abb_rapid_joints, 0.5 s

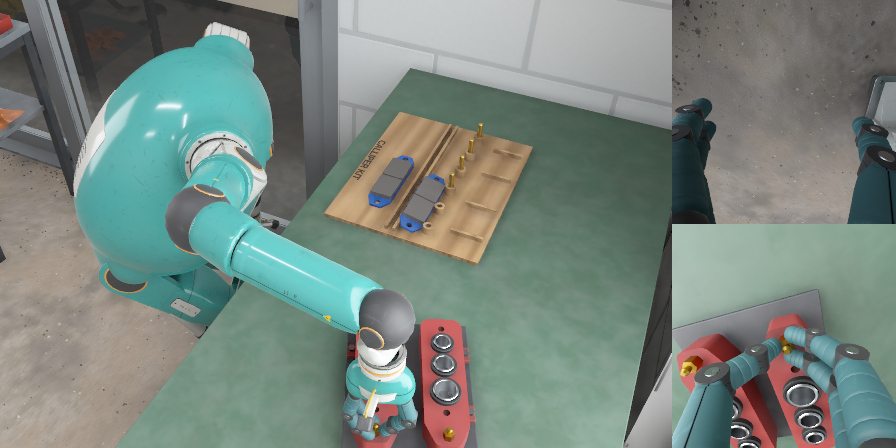R joints 77 132 -69 70 125 -86 164, 299 -716 920, 0 0 -100, -93 36 0, 1, tips 0 -11 144, 12 9 146, -12 7 146. L joints 11 38 -45 66 -164 26 -46, 85 353 217, 0 0 -100, 0 -100 0, 126, tips 0 75 145, 12 -74 147, -12 -74 147. Torso joints 308. Base. Camera 191 -1252 1812, 7 73 -68, 100 -10 0
T_ROB_R: MoveAbsJ [77.2,131.9,-69.2,70.1,125.2,-86.2,164.4], vmax, fine, tool0;
T_ROB_R: g_MoveTo 1.3;
T_ROB_R: Set_thumb [0.0,-10.6,144.4];
T_ROB_R: Set_index [11.5,8.6,146.0];
T_ROB_R: Set_middle [-11.5,7.0,146.2];
T_ROB_L: MoveAbsJ [11.0,37.5,-45.1,66.0,-164.1,26.5,-46.0], vmax, fine, tool0;
T_ROB_L: g_MoveTo 126.1;
T_ROB_L: Set_thumb [0.0,75.1,145.4];
T_ROB_L: Set_index [11.5,-74.1,146.5];
T_ROB_L: Set_middle [-11.5,-74.1,146.5];
Set_torso [308.4];
Set_base [0.0,0.0,0.0];

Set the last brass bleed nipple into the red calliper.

T_ROB_R: MoveAbsJ [79.4,132.3,-69.9,71.2,123.8,-86.4,149.2], vmax, fine, tool0;
T_ROB_R: g_MoveTo 7.8;
T_ROB_R: Set_thumb [0.0,-14.1,144.8];
T_ROB_R: Set_index [11.5,12.3,146.1];
T_ROB_R: Set_middle [-11.5,11.1,146.1];
Set_base [0.0,-0.1,0.0];
